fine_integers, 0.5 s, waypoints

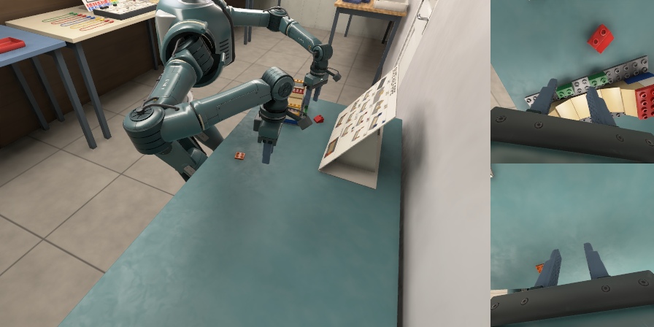R 269 -422 151, 0 0 -100, -28 -96 0, 38. L 511 80 57, 0 0 -100, -76 -65 0, 50. Base. Camera 171 -1013 632, 5 75 -66, 100 -1 5
26854,-42246,15082,-31100,4410,-39,3848,51077,8037,5708,-28475,13209,24,4954,0,0,0

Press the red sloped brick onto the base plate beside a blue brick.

26869,-42238,15078,-31099,4409,-36,3848,51661,6220,5818,-31093,4153,40,4954,-2,-14,-1
